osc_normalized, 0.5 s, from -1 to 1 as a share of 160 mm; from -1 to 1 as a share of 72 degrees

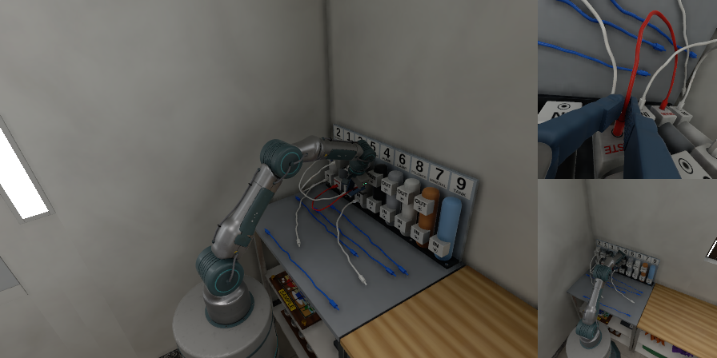R 693 171 126, 8 40 -91, 0 91 41, 7. Base. Camera -56 -765 867, 33 82 -48, 89 -43 -13

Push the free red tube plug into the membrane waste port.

[-0.004, -0.010, 0.029, 0.001, -0.002, 0.000, 0.53, -0.002, 0.000, 0.000]
